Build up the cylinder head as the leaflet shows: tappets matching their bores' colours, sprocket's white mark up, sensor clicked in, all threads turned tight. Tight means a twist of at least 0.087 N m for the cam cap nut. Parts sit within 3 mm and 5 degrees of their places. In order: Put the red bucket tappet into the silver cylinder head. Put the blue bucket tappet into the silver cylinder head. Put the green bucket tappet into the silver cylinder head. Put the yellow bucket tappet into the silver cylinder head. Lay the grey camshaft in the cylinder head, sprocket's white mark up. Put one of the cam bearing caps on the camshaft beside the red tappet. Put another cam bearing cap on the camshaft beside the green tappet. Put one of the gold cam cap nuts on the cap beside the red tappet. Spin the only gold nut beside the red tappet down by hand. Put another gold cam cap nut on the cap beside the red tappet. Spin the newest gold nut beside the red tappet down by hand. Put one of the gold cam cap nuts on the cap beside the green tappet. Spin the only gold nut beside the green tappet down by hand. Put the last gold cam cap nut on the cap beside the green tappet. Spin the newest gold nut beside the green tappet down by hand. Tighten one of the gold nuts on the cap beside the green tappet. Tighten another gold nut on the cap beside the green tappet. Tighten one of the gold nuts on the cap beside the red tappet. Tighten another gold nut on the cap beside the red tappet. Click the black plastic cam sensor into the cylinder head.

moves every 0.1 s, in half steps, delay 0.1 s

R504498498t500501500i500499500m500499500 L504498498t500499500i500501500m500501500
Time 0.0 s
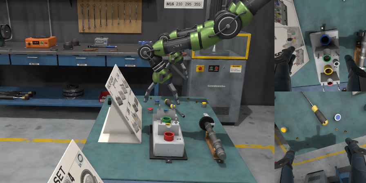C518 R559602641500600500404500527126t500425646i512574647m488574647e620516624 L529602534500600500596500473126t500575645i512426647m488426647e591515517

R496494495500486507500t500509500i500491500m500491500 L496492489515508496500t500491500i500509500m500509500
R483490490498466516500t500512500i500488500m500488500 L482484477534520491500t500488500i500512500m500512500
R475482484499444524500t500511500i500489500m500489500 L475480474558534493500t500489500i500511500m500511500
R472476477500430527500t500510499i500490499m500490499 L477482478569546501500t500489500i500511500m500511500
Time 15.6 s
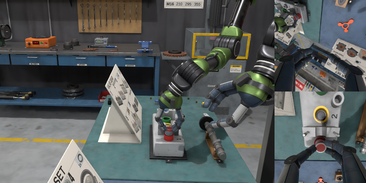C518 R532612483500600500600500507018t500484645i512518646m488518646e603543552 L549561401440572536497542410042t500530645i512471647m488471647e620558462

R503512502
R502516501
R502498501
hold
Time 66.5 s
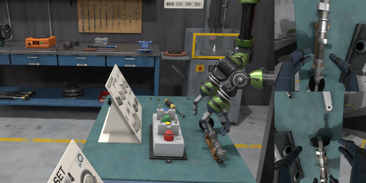C518 R585618538501600500600499496096t500443646i512555646m488556646e648561611 L583622498500600500400500504046t500532645i512469647m488469647e681548471

R502548501500500507500t500504500 L502540501501500506500t500495500i500505500m500505500
R502550501500500507500t500504500i500494500m500494500 L502540501501500506500t500495500i500505500m500505500
R500548500t500504500i500494500m500494500 L500540500501500506500t500495500i500505500m500505500
R502544501500500503500t500504500i500494500m500494500 L500534500t500495500i500505500m500505500
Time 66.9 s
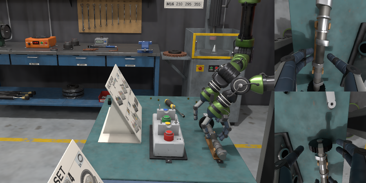C518 R585626538497600500600503496084t500448646i512548646m488549646e648561611 L583628498497600500400497504033t500526645i512475647m488476647e681548471

R500530500t500505500i500494500m500494500 L500524500t500495500i500505500m500505500
Rt500505500i500495500m500495500 Lt500495500i500505500m500505500
Rt500505500i500495500m500495500 Lt500495500i500505500m500505500
Rt500505500i500495500m500495500 Lt500495500i500505500m500505500
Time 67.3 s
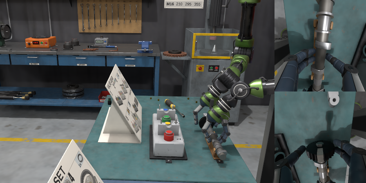C518 R585631538496600500600504496072t500453646i512542646m488543646e647561611 L583632498496600500400496504022t500520645i512481647m488481647e680549471

Rt500505500i500495500m500500501 Lt500501500i500505500m500505500
Rt500505500i500499500 Lt500495498i500504499m500504499
Ri500497500m500496500 Lt500485494i500510496m500510496
Rt500515498i500489499m500487499 Lt500476489i500516493m500516493
Rt500524495i500480497m500479497 Lt500475488i500518492m500518492
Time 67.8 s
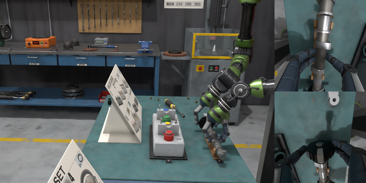C518 R585631538496600500600504496067t500457646i512540646m488543647e647561611 L583632498496600500400496504018t500519645i512484647m488484647e680549471

Rt500527494i500479496m500478496 Lt500475488i500519492m500519492
Rt500527493i500482496m500473494 Lt500477489
Rt500527493i500491498m500468493
Ri500497500m500466493
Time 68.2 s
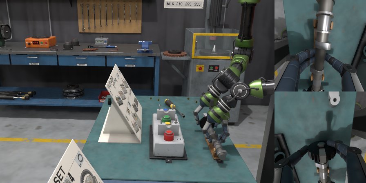C518 R584631538496600500600504497054t500463645i512524644m488544647e647561611 L583633498496600500400496504015t500516644i512484646m488484646e680549471

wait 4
L500492503
hold
hold
hold
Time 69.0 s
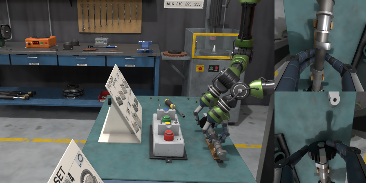C518 R584631538496600500600504497054t500463644i512524644m488544647e647561611 L583633498496600500400496504015t500516644i512484646m488484646e680549471

R503478500 L500472503
R502456501 L499450504
R496430509 L494424511500500500500
R490416520498502499500 L490410520m500520491
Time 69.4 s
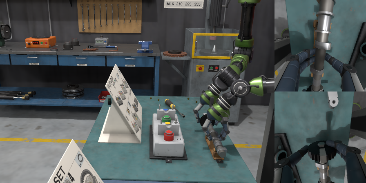C518 R584627538496600500600504497054t500463644i512524644m488544647e647561611 L583629498496600500400496504015t500516644i512484646m488484647e681549470

R481408533500500497500 L479396535500500497500
R472410544 L471396546
R462412549501500496500 L460404550501500496500
R452420549 L450416550501500496500
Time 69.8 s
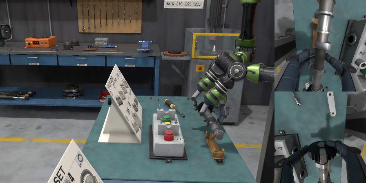C518 R581613544497600500600503497054t500463644i512524644m488544647e650560613 L579613503497600500400497504015t500516644i512484646m488484647e677550467

R435430541501502496500 L435426544
R423440533500500497500 L422434535500500497500
R410452521 L411446523
R404460512 L405456514
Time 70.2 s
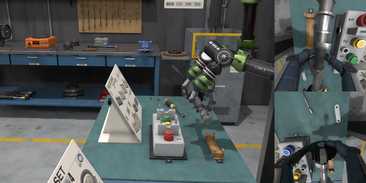C518 R569601551500600500600500496054t500463644i512524644m488544647e651561608 L568602510499600500400499504015t500516644i512484646m488484647e665556471

R401470506 L401464509
R399474505 L398470507
R399482505 L398478507
R402490505 L401486506
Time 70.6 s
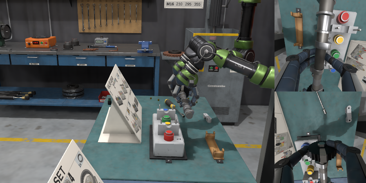C518 R552597552500600500600500497054t500463644i512524644m488544647e641562598 L550597512500600500400500504015t500516644i512484646m488484647e649561481

R413508503 L414502506
R429524502 L429518505t500478490i500520491
R456538502 L458532504
R480540500 L480536503
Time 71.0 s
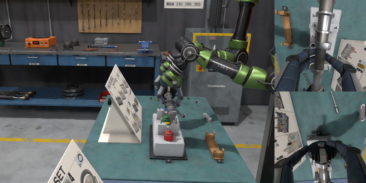C518 R537599553500600500600500497054t500463644i512524644m488544647e630562592 L535600512500600500400500504015t500516644i512484646m488484647e634562486

R497528500 L497524500
R503514500
hold
Rt500525494i500498500m500466492 L502492501
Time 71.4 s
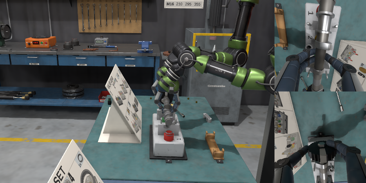C518 R535604553500600500600500497054t500463644i512524644m488544647e629562591 L533605512500600500400500504015t500516644i512484646m488484647e633563487

hold
L502492501500498500500
R502500501500500497500 L503496502500498497500
R502504501501498496500 L505500504501496496500
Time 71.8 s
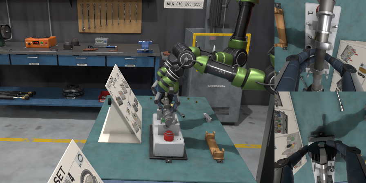C518 R535605553500600500600500497054t500463644i512524645m488544647e629562591 L533605512500600500400500504015t500516644i512484646m488484647e633562487

R499508502499496494500 L506502505501494496500
R499508502499494494500 L505504504501494496500t500479490m500521490
R499508502 L505504504501496496500
R500508500500498497500 L505504504
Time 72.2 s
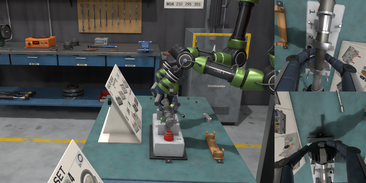C518 R534607553503600500600497499054t500463644i512524645m488544647e627562591 L534607512503600500400503501015t500516644i512484646m488484647e632562487

R502510501 L503504502
R503510500 L503504502500498500500
R503510500 L503506502
R503510500 L503506502
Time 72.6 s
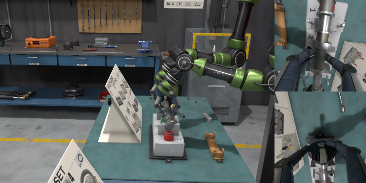C518 R534609553504600500600496500054t500463644i512524645m488544647e627562591 L534610513504600500400504501015t500516644i512485646m488484646e632562487

R503510500 L502504501
R503510500500500500500 L502504501
R503510500 L503506502
R503508500 L503506502
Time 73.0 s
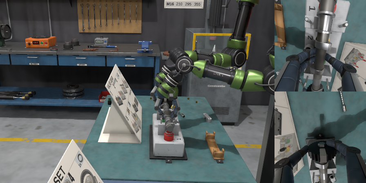C518 R534612553504600500600496500054t500463644i512524645m488544647e627562591 L534612513504600500400504500015t500516644i512485646m488484646e632562487

R503504500
hold
hold
R503508500t500512498i500499500m500482498 L503506502t500489496i500509496m500510496
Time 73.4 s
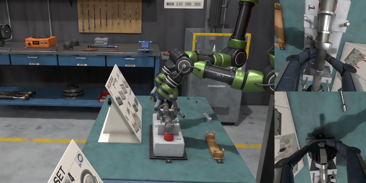C518 R534612553504600500600496500053t500464644i512524645m488545647e627561591 L534613513504600500400504500014t500516644i512486646m488485646e632562487

Rt500499500i500499500m500499500 Lt500501500i500500501m500500501
Rt500498500i500501500m500501500 L504506501t500502500i500498500m500498500
Rt500497500i500503500m500502500 Lt500504500i500496500m500496500
Rt500496500i500505500m500504500 Lt500504500i500495500m500495500
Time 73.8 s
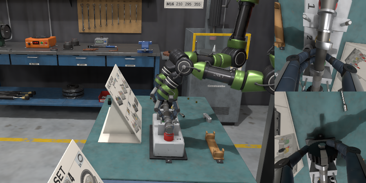C518 R534613553504600500600496500056t500463644i512524645m488546647e627562591 L534614513504600500400504500016t500518645i512485646m488484646e632562487

Rt500492500i500515501m500508500 Lt500508500i500491500m500491500
Rt500488501i500528501m500510500 Lt500507501i500492501
Ri500530500m500506500 Li500493501
Ri500526499m500501500
